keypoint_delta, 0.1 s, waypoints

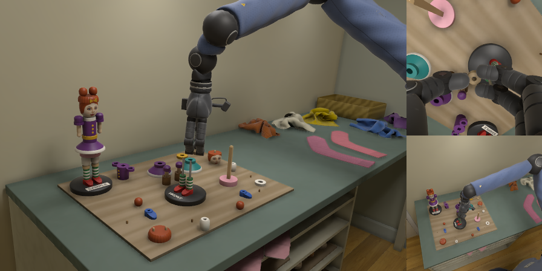R 2 355 983, -1 100 1, -12 1 -99, 8, tips 0 -18 159, 15 12 161, -15 12 161. Camera 488, 2 30 95, 100 -6 0

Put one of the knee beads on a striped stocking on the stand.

R478487455497500490502499506t500504499i500498499m500498499
